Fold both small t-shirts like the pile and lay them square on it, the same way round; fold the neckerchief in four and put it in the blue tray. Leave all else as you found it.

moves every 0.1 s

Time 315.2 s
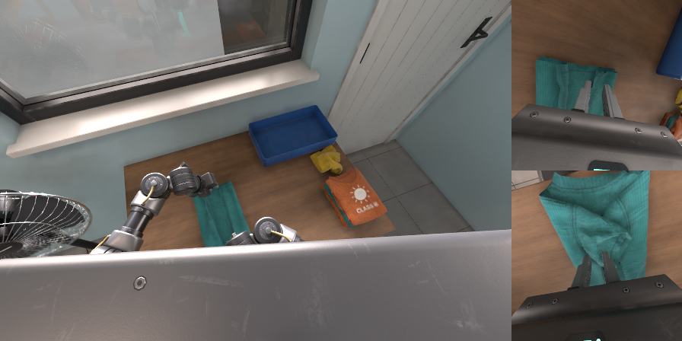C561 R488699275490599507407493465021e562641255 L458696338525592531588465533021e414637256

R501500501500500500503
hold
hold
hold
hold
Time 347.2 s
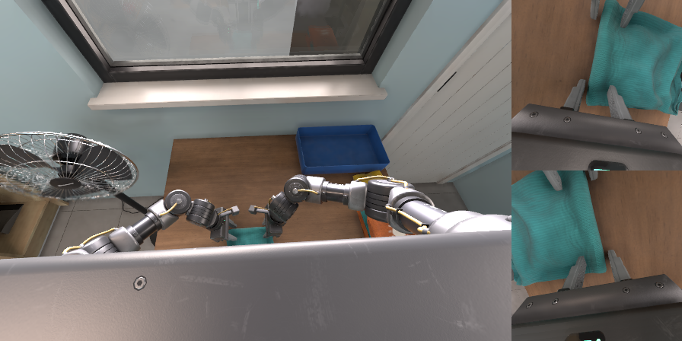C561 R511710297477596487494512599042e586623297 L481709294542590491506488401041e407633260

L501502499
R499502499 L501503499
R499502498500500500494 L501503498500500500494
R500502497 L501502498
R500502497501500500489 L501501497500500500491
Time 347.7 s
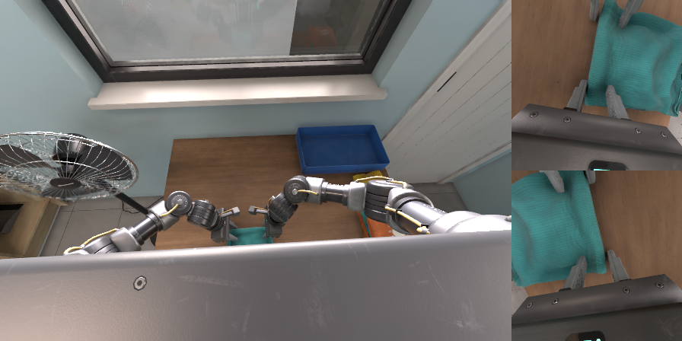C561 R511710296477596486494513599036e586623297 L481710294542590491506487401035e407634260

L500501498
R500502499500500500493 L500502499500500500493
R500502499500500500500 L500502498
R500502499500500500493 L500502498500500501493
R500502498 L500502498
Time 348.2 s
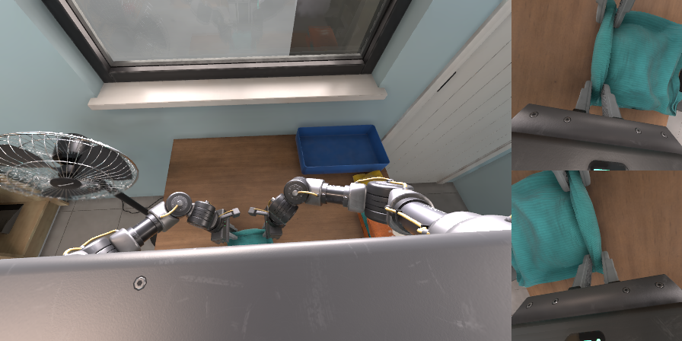C561 R511710296477596486494513599019e586623297 L482710293542590491506487401018e407634259

R501502498501500500493 L500502498501500500493
R501502498 L500502498
R501503498500500500494 L500503497500500500495
R501502498 L500502497
R501502498 L500502497500500501495
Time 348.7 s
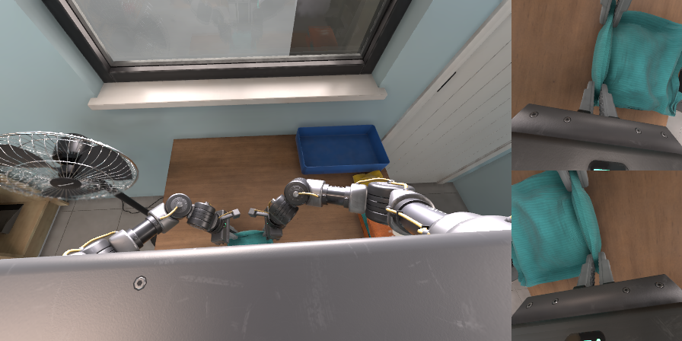C561 R511710295476596487494512599009e586624296 L482710292542590491506488401010e407634258

L500503497500500501495
L500502498
hold
hold
L500503499
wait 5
R501502499
hold
hold
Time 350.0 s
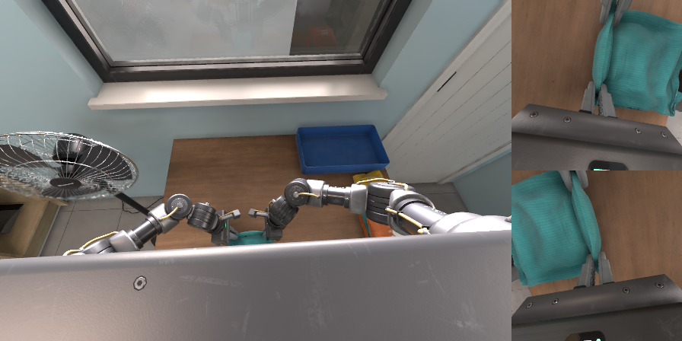C561 R511710294476596487494512599009e587624296 L482710292541591491506488401008e407634258

R501502500
hold
hold
hold
hold
R501503500
hold
hold
R501502500
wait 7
R501503500
hold
hold
hold
R501502500
hold
hold
hold
R501503500
hold
hold
hold
hold
hold
hold
R501502500
hold
hold
R501503500
hold
hold
hold
hold
hold
R501502500
hold
hold
hold
hold
R501503500
hold
hold
hold
hold
hold
hold
R501501500 L500501498500500500500
R501500499501500499500 L499500498
R501498500503501500500 L499497499502500500500
R501495500504500500500 L499494500503500500500
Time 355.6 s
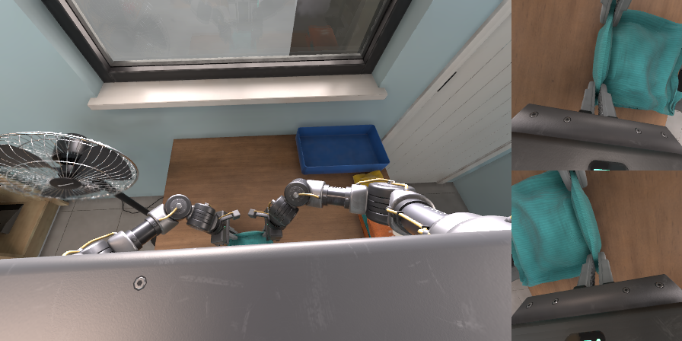C561 R511709294477596488494511599008e587624296 L482709291541591492506489401008e406634257

R501491500504500500500 L500491499504500500500
R501488500505500500500 L499488500505500500500
R500484500507501500500 L499485501507500501500
R500482500508500500500 L499482501508500501500
R500480500509500501500 L500480501509500500500
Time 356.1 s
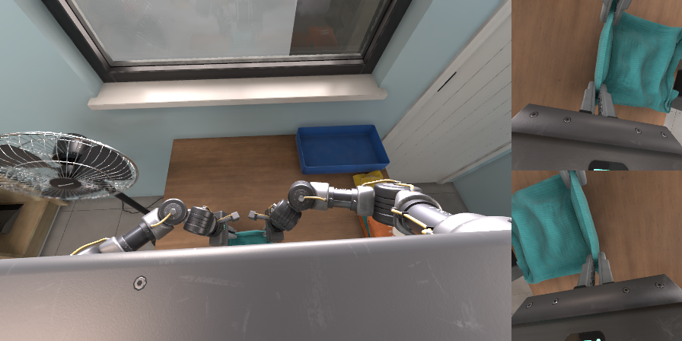C561 R511703294476597498495501600008e590623295 L481703291540591502506499400007e402633253

R500478500510500501500 L499477502509499500500
R500474501510500501500 L499474503510500500500
R500471504510500500500 L499471505510500501500
R500470507510500500500 L499470507510500501500
R499470510511500500500 L499470509511500500500
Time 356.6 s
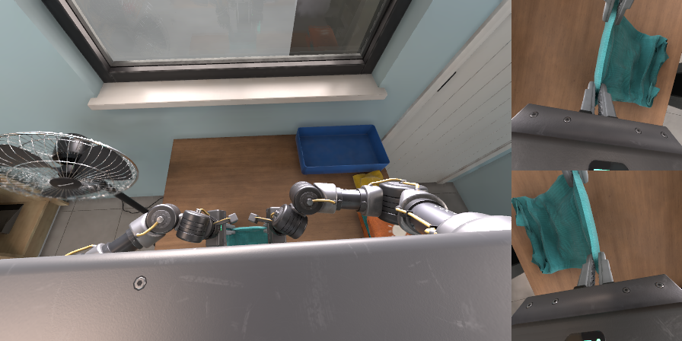C561 R511689295475596515495483598008e593622296 L481689294540590517506516402007e397632250

R499473512511500500500e491494511 L499473510511500500500
R498476512510500500500e487490518 L499476511510499501500
R498481514507498500500e488484524 L499480513508498501500
R498485517504496500500e492479528 L498484515507496500500
R497488522501495500500e497476528 L498487519505494500500
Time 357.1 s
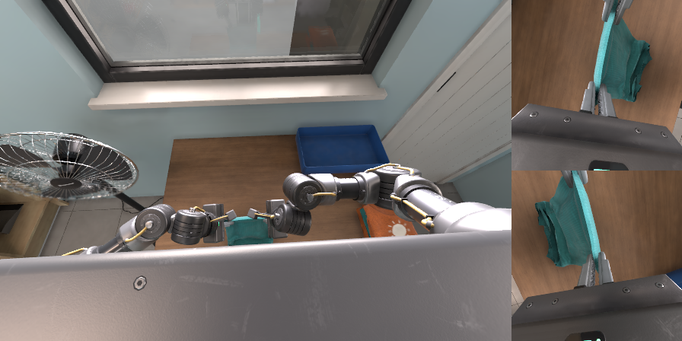C561 R510678302473592528492469595008e588616306 L480678300538587532508532406007e395631248

R497489526500494499500e501477523 L497489520504494500500
R496491529500494499500e503482516 L497490522504494500500
R495491531500493500500e505484513 L496491522505494500500
R495491530500493500500e504485512 L496490522505493501500
R495489530500493500500 L495489521504493501500
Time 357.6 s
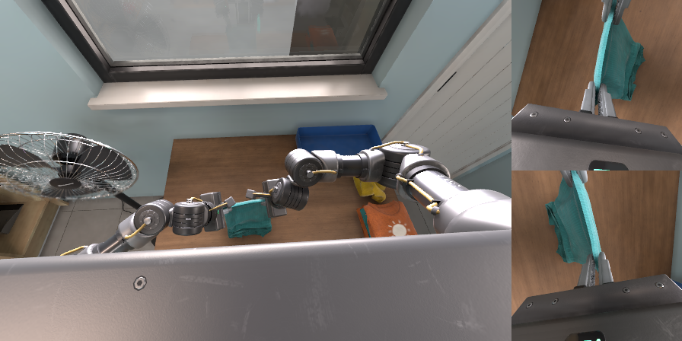C561 R508673317471592525481469593008e589606314 L478673310534584543518539410007e396631250

R494489528500493500500 L496488520504493500500
R493488526500493500500 L495488519504493500500
R492487525500493500500 L494487518503492500500
R491487524500492500500 L493486518503492500500
R490487525501492500500 L493486517503492500500
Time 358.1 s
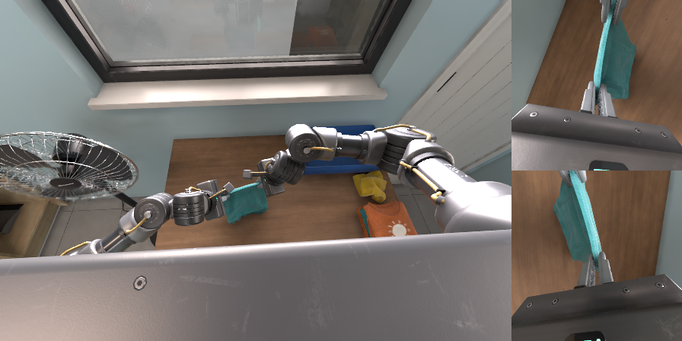C561 R504667330468593521470469590008e588599320 L475667320527581551529544415007e398632252

R490487525501492500500 L493487517503492500500
R490487524500492500500 L492487516503492500500
R489486523500492500500 L491486515503492500500
R487487522500491500500 L491485515502492500500
R486486523500491499500 L491485515502491500500e523509495
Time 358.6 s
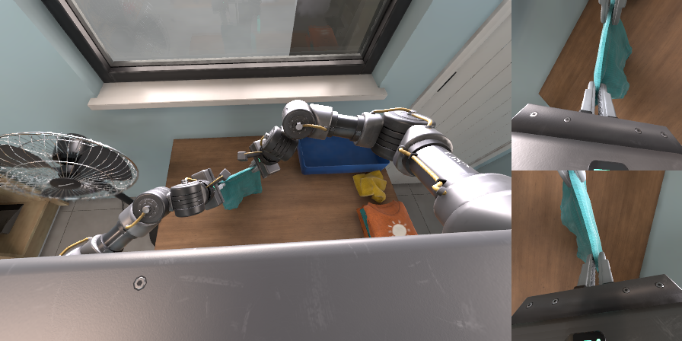C561 R498660342466592516457469585008e583592325 L471660328520579558541547422007e401633254

R486486522500491499500 L490486513501491499500e524510494
R485486521501491500500 L489485513502491499500e523508494
R484486520501491500500 L489485512501491499500e529511490
R483486519500491500500 L489486511501490499500e533510488
R483485519500490500500 L489485510500490499500e532508491
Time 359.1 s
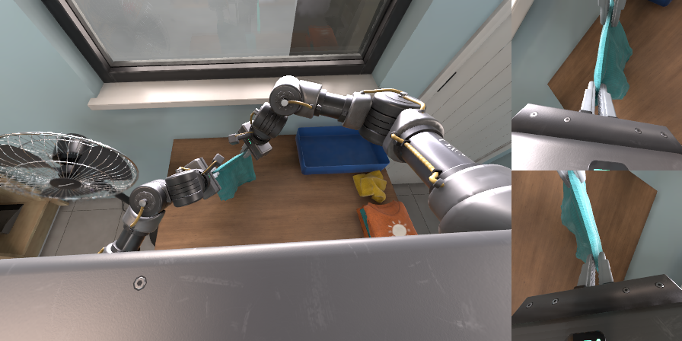C561 R491654352464593512445469577008e574584330 L467654334513578561552548429007e416638248

R482486518501490500500 L488485510500490499500
R481486517501489500500 L487485509500490498500
R480486516500489500500 L486485508499489498500
R478486516500489499500 L486484507499489497500
R478486514501489499500 L487484506498489496500
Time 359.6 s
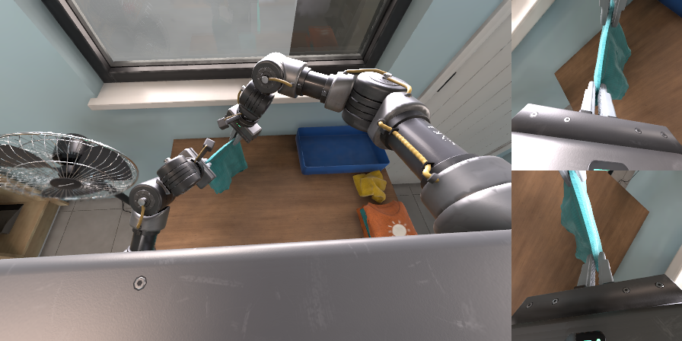C561 R480646361463593504430469564008e561575334 L460646339504578562566544440007e430641247

R480486510501490500500 L488486504497489496500
R483488507501491500500 L490489501497490496500
R486490504501492500500 L492489499498492496500
R488491502501494500500 L494491498498493496500
R490493500500495500500 L495493498497494497500
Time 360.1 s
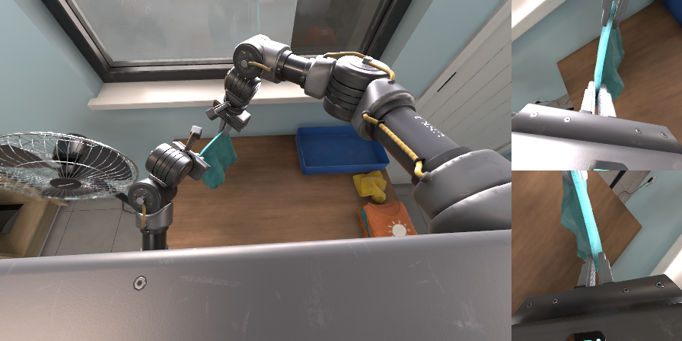C561 R472641364463593499421469552008e549568334 L455641339501581559578536449007e442641247

R492494500500495500500 L496494498497495497500
R494496501 L497495497498496498500
R496497500501497500500 L498497498499496498500
R498498500 L499498498
L499498499499498499500
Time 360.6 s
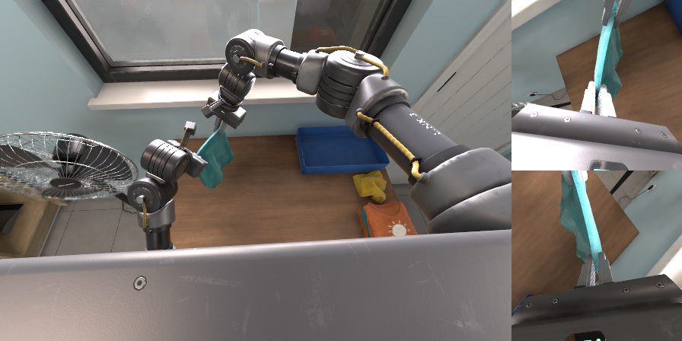C561 R469639365463593498418468547008e545566334 L454639338501583556583531453007e446641248

R499499500500499500500
hold
hold
hold
hold
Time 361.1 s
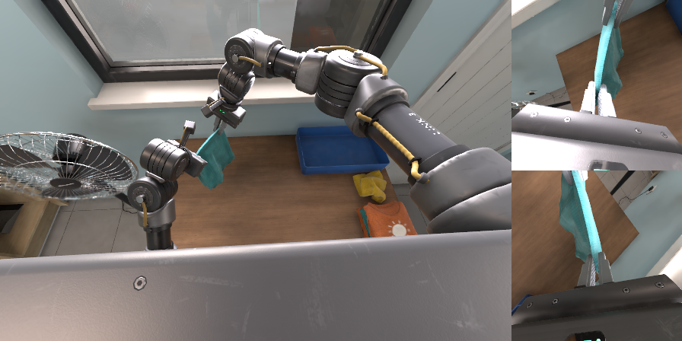C561 R469639365463593497417468547008e545565334 L454639338500583555583530454007e446640249

hold
hold
hold
hold
hold
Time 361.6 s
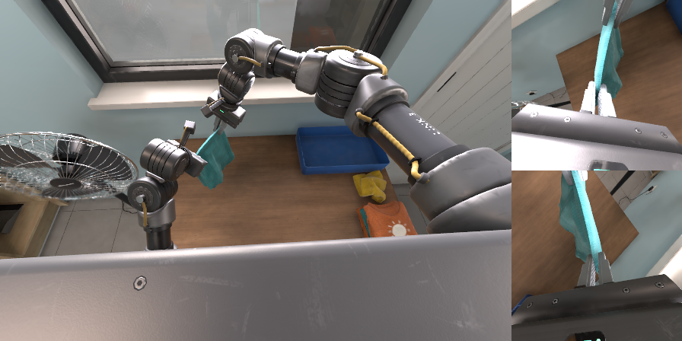C561 R469639365463593497417468547008e545565334 L454639338500583555583531454007e446640249

hold
hold
hold
hold
hold
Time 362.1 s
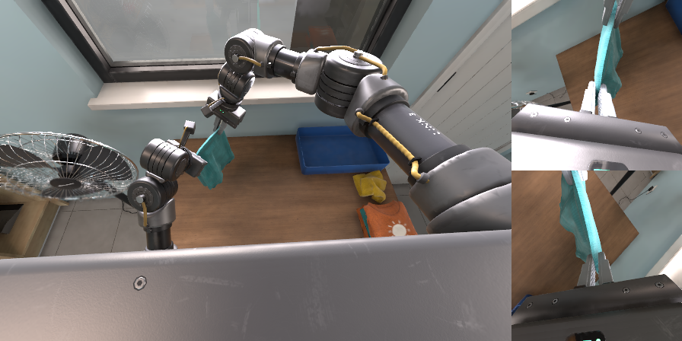C561 R469639365463593497417468547008e545565334 L454639338500583555583531454007e446640249

B496500500
B483500500
B468500500
B457500500
B453500500
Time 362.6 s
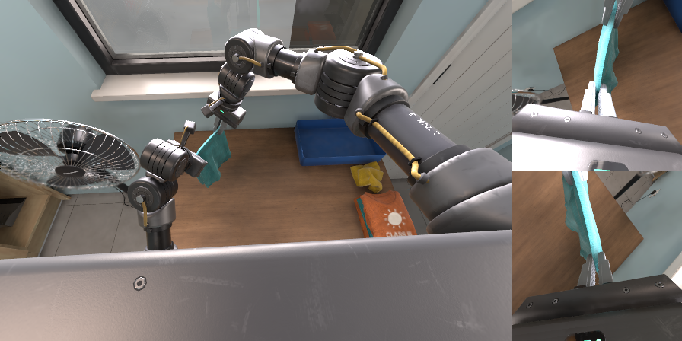C561 R469639364463593497417469547008e544565336 L454639338500583555583530454007e446640251

B458500500
B472500500
B489500499
B499500494
B501500486
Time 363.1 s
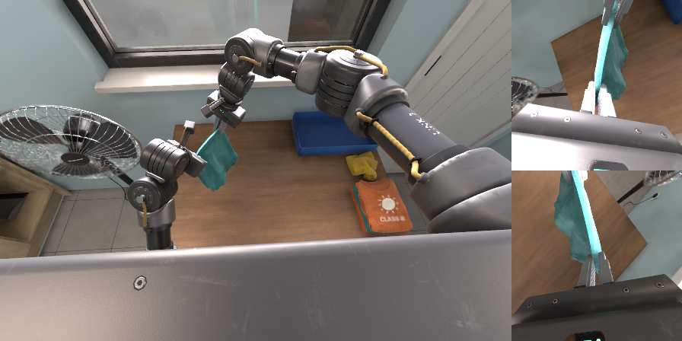C561 R469639364463593497417469547008e544565333 L454639338500583555583530454007e447640247

B501500477
R502496495 L502497495 B500500468
R503497495 L503497495 B499500459
B500500451
R501502503 B500500444
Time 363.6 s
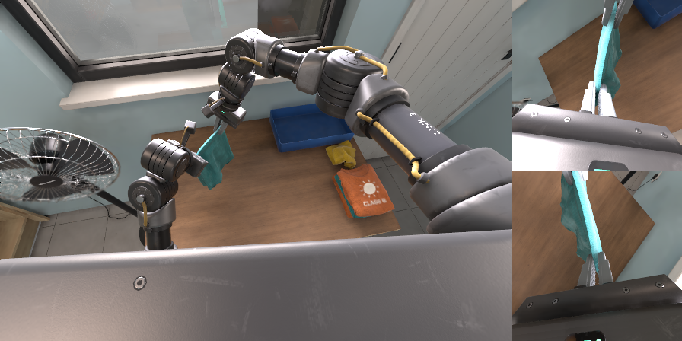C561 R469638365463593498417468547008e542565336 L454638339500583556583531454007e446640248

B500500438
L501500500500501500500 B500500433
R502498498500501500500 B500500428
B500500424
B500500422
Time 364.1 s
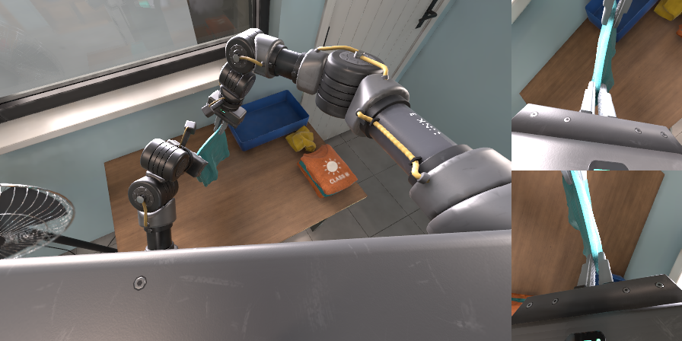C561 R469638365463593497418469547008e545565334 L454639338501583555583531453007e447640249

L500500501 B500500420
B500500420
B500500420
B500500422
B500500425
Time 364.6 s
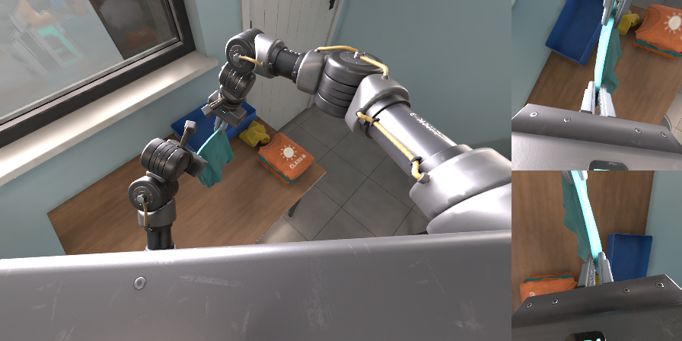C561 R469639365463593497418469547008e542565335 L454639338501583555583531453007e446640247

B500500428
B500500434
B500500440
R499499499 L499500499 B500500446
B500500453
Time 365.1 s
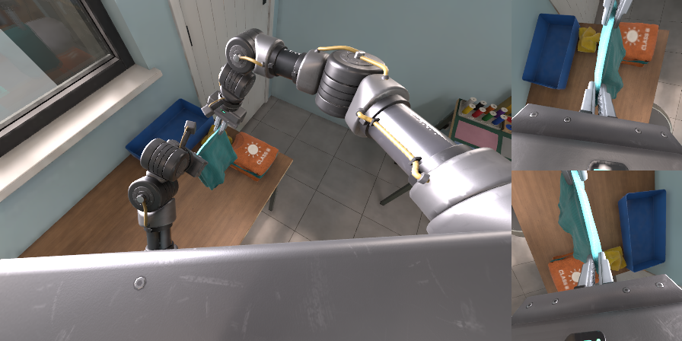C561 R469639365463593497418469547008e543565335 L454639338501583555583531453007e446640248

B500500460
R499500500 B500500469
B500500478
L498500499 B500500487
R498500499 B502500496
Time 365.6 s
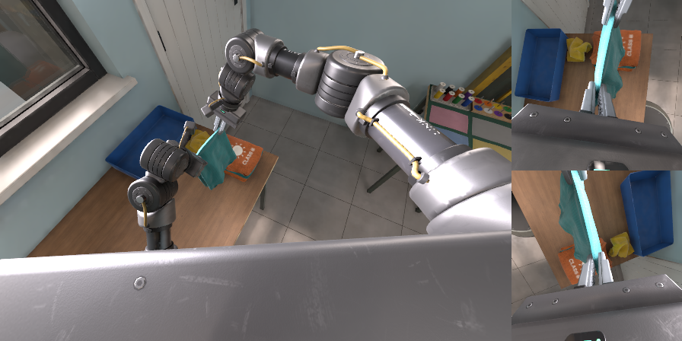C561 R469639365463593497418469547008e545565334 L454639338501583555583531453007e446640249

B510500502
B524500507
B538501510
B548501513
B556501513
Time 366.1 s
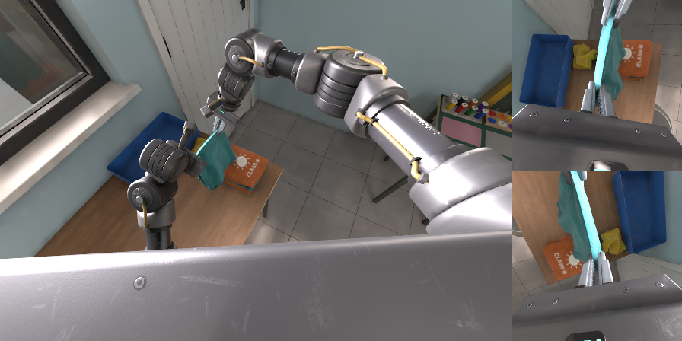C561 R469639365463593498418468547008e545565331 L454639338501583556583531453007e447640246

B559501513
B555501513
B548501512
B540501510
B527500506
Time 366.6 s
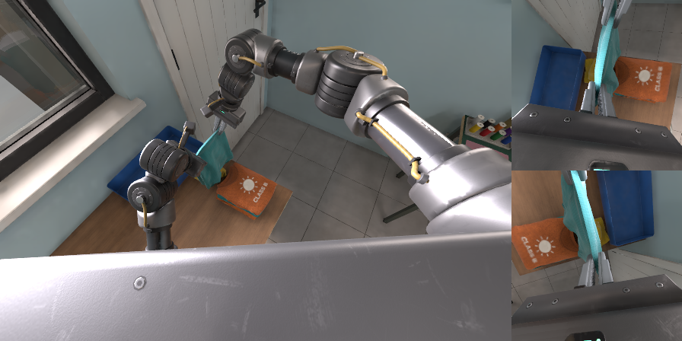C561 R469639364463593497418469547008e545565331 L454639338501583555583530453007e447640246

B511500501
hold
L501496494
hold
hold
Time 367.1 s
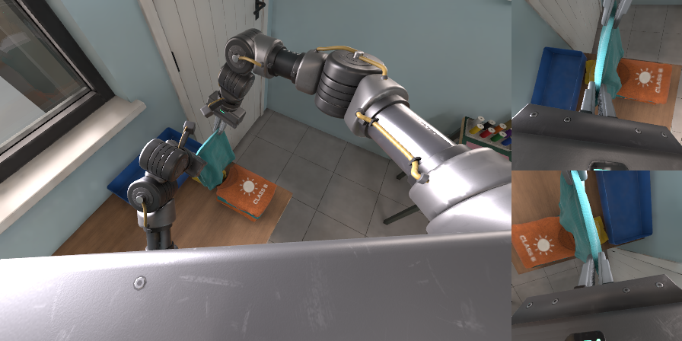C561 R469638365463593498418468547008e544565335 L454638339501583556583531453007e447640250

hold
hold
hold
hold
hold
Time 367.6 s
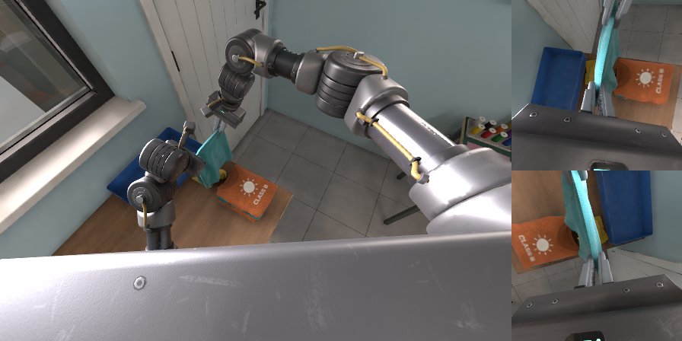C561 R469638365463593497418469547008e545565334 L454638338501583555583531453007e447640249

hold
hold
hold
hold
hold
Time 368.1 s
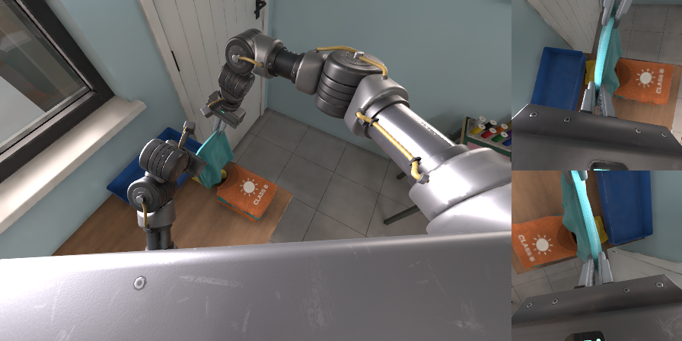C561 R469639365463593497418469547008e545565334 L454639338501583555583530453007e447640249

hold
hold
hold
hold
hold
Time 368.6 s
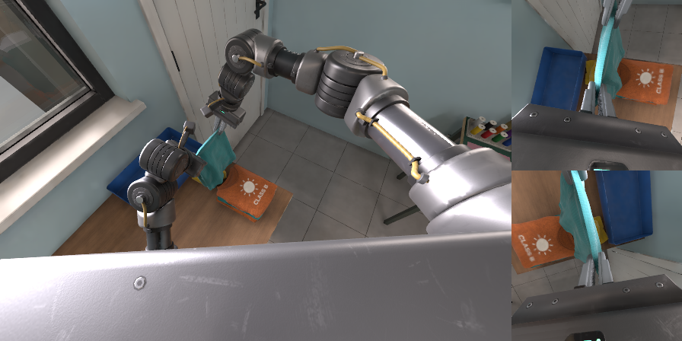C561 R469639365463593497418469547008e545565334 L454639338501583555583530453007e447640249

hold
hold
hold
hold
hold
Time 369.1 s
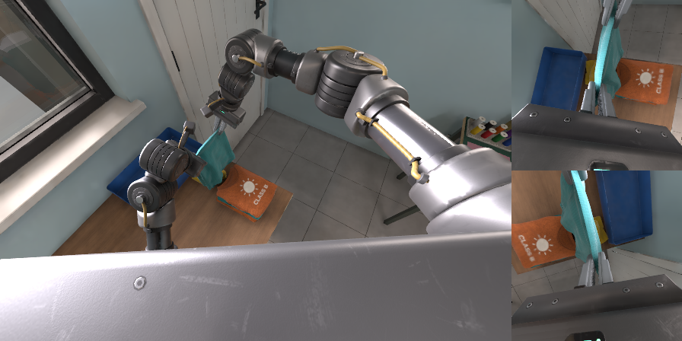C561 R469639365463593497418469547008e545565334 L454639338501583555583530453007e447640249

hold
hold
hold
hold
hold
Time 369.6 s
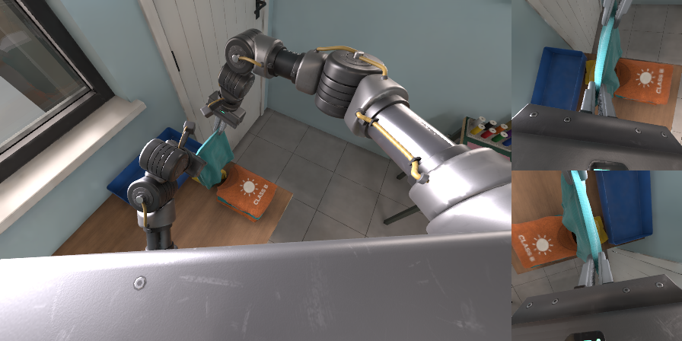C561 R469639365463593497418469547008e545565334 L454639338501583555583530453007e447640249

R500501501 L500501501
R500502502 L500502502
R499504504499500499500 L499504505499500499500
R498506506499500498500 L498506507
R498509508499500498500 L498509509499501498500
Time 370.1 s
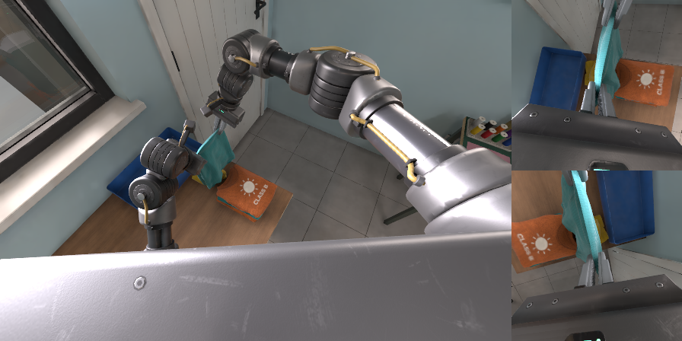C561 R468641366465593496417470548008e541565333 L453641341502584554583529453007e447640250

R498512508499500497500 L498512508499501498500
R499515506499501497500 L499515506499501498500
R499517503499501498500 L500518503499500498500
R501520501 L501520500
R502520500 L502519499
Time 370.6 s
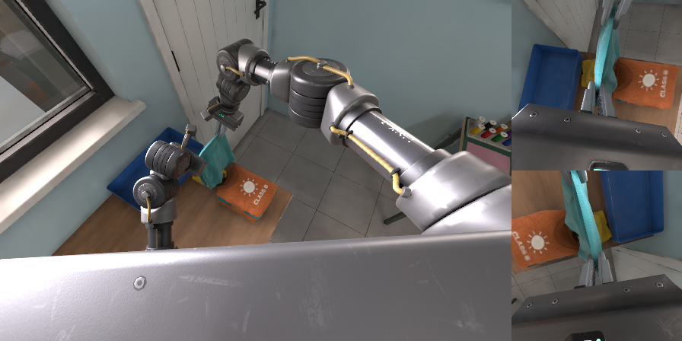C561 R468649369467594495417474549008e530566329 L453649343504585553584526452007e446641248

R505519497501500501500 L505518497501501501500
R508516495502500502500 L509516495502501503500
R513514493502500503500 L513514493502501503500
R515512492502500504500 L516512492502500503500
R517510491502500504500 L518510490502500503500
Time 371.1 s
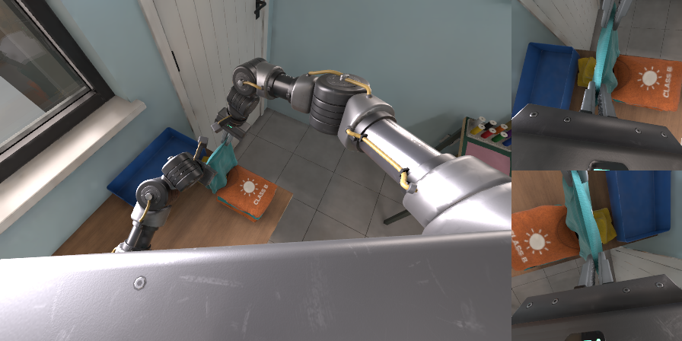C561 R473656366464593497418470548008e543575331 L458656340501583555582531452007e422639249

R517508491502500504500 L517510489502501504500
R517508490502500504500 L518509489502501503500
R517508489502500504500 L518509490502501503500
R517508490502500505500 L518508490502500503500
R517508490502500505500 L518508490502500504500
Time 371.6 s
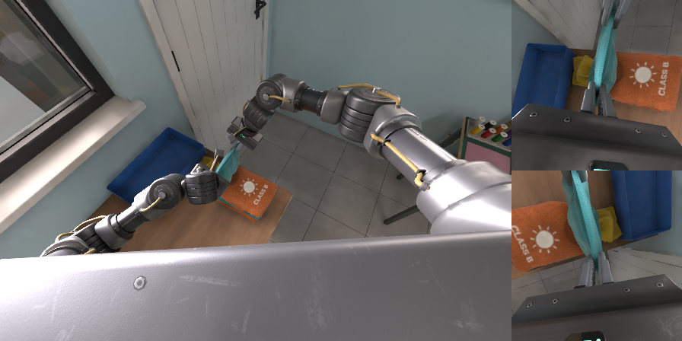C561 R482661361457590501420461546008e562583331 L467661335495580559580539454007e403629267

R517509490502500505500 L518509490502501504500
R517509490503500504500 L517510490502501504500
R516509491503500504500 L516510490502500504500
R515510490502500505500 L516510490502500505500
R515511491502500505500 L515510490502500505500
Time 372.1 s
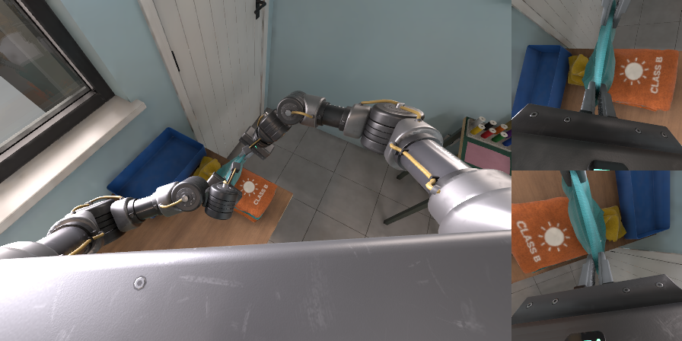C561 R490666356450586505424453545008e577590328 L475666330489577563576547456007e406624281

R515512491503500505500 L514511491502500504500
R514511492503500504500 L513511492502500504500
R512510493502500504500 L512510493502501504500
R509508494501500503500 L510508494501501503500
R507507496501500503500 L507506496501500502500
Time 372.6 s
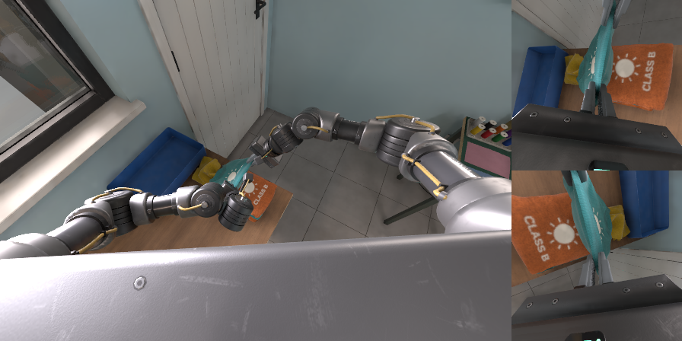C561 R496671352445583508427447543008e588595322 L481671327484574565573553457007e414623288

R504504497 L504505497
R503503498 L503503498500500501500
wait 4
L500500499
hold
R501500499 L501500499
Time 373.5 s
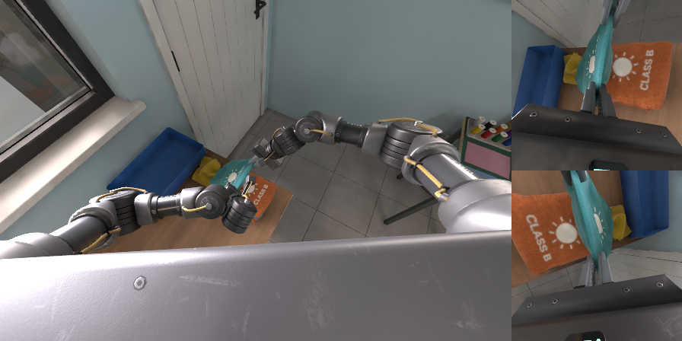C561 R497672352444582508427446542008e590597321 L482672326483574565573554457007e417623288

R503500498501500501500 L502500498501500501500
R506501496 L505501496
R509502494501500502500 L509502494501500502500
R512503493502500502500 L512503493502500502500
R514504491502500503500 L514504491502500503500
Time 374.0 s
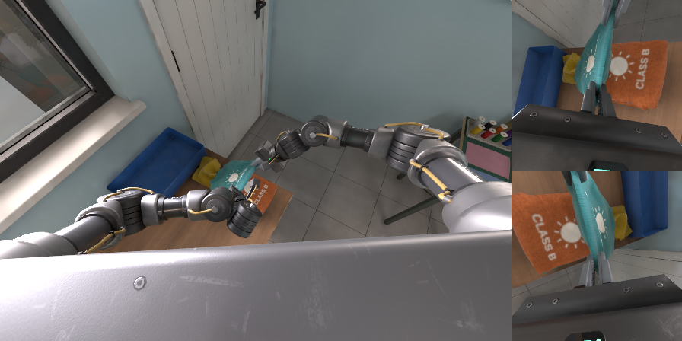C561 R500673350442581510429444541008e595598318 L485673324482572567571556458007e421624289

R515505491502500503500 L515504491502500503500
R515506491502500503500 L515505490502500503500
R514506491502500503500 L514506491502500503500
R514507491502500503500 L514507491502500503500
R514508492502500503500 L514508491501500503500
